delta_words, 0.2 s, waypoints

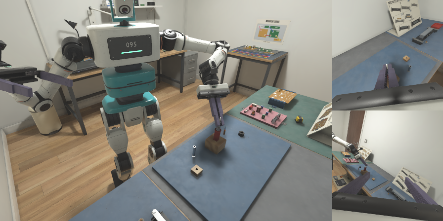R -344 205 464, 95 15 -28, -24 -22 -94, 128. L 215 413 559, 11 64 -76, -99 0 -14, 6. Base. Camera 560, 0 53 85, 100 1 0

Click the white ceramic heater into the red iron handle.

L down 11 ccw 1 close 6 B500500500
